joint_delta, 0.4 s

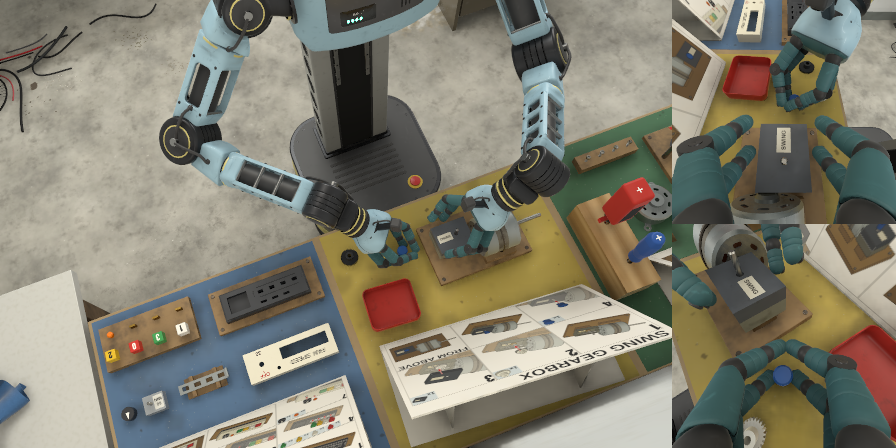R joints 25 45 -42 110 -120 52 -104, 508 -97 37, 41 58 -70, 81 -58 0, 0, tips 19 -4 131, 19 9 131, -19 13 131, -19 -16 131. L joints 42 14 -35 82 -110 84 -142, 522 -19 91, -1 -69 -73, -100 1 0, 62, tips 19 39 131, 19 -39 131, -19 -39 131, -19 40 131. Torso joints 667. Base. Camera 826 -289 1165, -35 7 -93, 35 93 -7

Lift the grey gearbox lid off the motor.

R495495494488495489492530t500481500i500514500m500509500r500494500 L495500496492498490491476t500488500i500511500m500507500r500493499 B500500500
